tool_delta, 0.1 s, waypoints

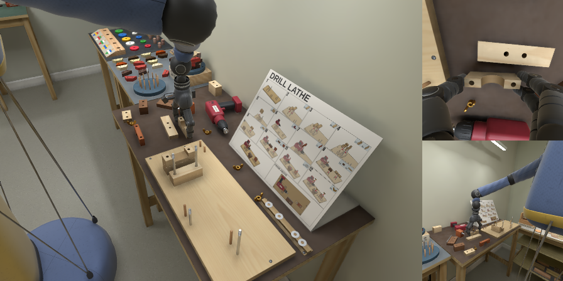R -107 717 994, 0 100 0, -39 0 92, 98, tips 0 -63 177, 15 60 178, -15 55 178. Base. Camera 749, 0 63 78, 100 0 0

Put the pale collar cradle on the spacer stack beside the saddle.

R501498468500500500486t500509500i500489500m500496500 B500500500
